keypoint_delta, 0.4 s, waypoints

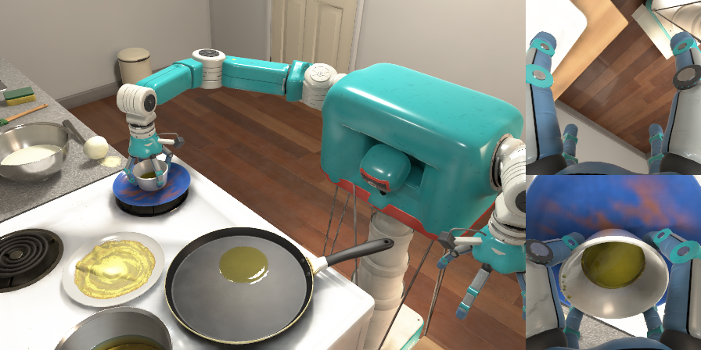R -282 675 927, 1 100 0, -79 1 -61, 74, tips 0 -44 123, 44 0 123, 0 43 123, -42 0 123. L 375 582 487, 0 100 0, -69 0 73, 126, tips 0 73 123, 73 0 123, 0 -73 123, -73 0 123. Camera 731, 1 59 81, 100 -1 0

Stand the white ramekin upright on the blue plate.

R501503499487500492511499510t500514498i472507493m501472493r526507493 L500500500500500500500500500
